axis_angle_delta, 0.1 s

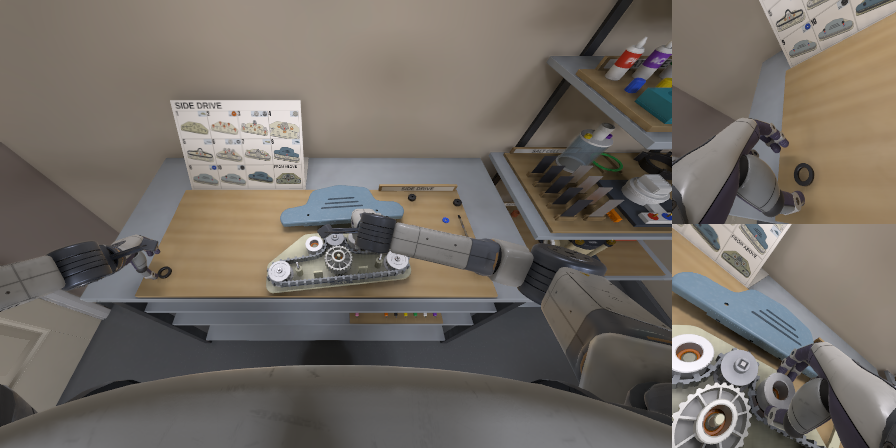R 502 -64 80, 4 0 -100, 100 0 4, 43, tips 18 18 124, 24 77 125, 5 75 125, -10 43 56, -22 42 51. L 421 493 75, 0 0 -100, -91 -41 0, 62, tips 15 -9 124, 23 -86 126, 6 -86 126, -10 -40 66, -22 -39 60. Base. Head 0 54. Camera 120 -1 676, 58 0 -81, 0 -100 0

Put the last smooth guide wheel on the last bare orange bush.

right position: -0.2 0.1 -1.4; rotation: 0.00 0.14 0.99 11.1; gripper: 2.8; thumb: 0.2 4.0 -1.4; index: -0.3 -2.4 -0.6; middle: 0.1 -2.2 -0.7; ring: 0.0 0.0 0.0; little: 0.0 0.0 0.0
left position: 0.1 0.0 -0.1; rotation: -0.23 0.97 -0.10 0.1; gripper: 6.3; thumb: 0.0 0.0 0.0; index: 0.0 0.0 0.0; middle: 0.0 0.0 0.0; ring: 0.0 0.0 -0.1; little: 0.0 0.0 0.0
base: 0.0 0.0 0.0
head: -0.1 0.0
